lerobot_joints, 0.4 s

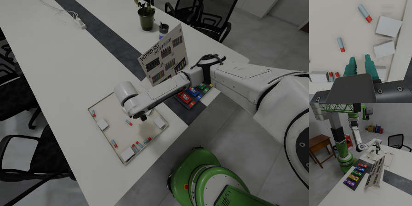R joints 49 57 -114 122 50 -90 70, 703 102 97, 0 0 -100, 17 -99 0, 23. Torso joints 509. Base. Head -42 65. Camera 487 154 658, 31 -28 -91, -67 -74 0
{"j1.pos": 49.0, "j2.pos": 57.0, "j3.pos": -114.0, "j4.pos": 122.0, "j5.pos": 50.0, "j6.pos": -90.1, "j7.pos": 70.3, "grip.pos": 25, "t1.pos": 509.0, "forward.pos": 0.0, "left.pos": 0.0, "turn_left.pos": 0.0, "pan.pos": -42.0, "tilt.pos": 65.1}

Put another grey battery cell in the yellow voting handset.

{"j1.pos": 37.4, "j2.pos": 52.3, "j3.pos": -110.7, "j4.pos": 111.1, "j5.pos": 47.7, "j6.pos": -87.8, "j7.pos": 70.7, "grip.pos": 25, "t1.pos": 508.9, "forward.pos": -0.1, "left.pos": 0.0, "turn_left.pos": 0.0, "pan.pos": -42.0, "tilt.pos": 65.0}
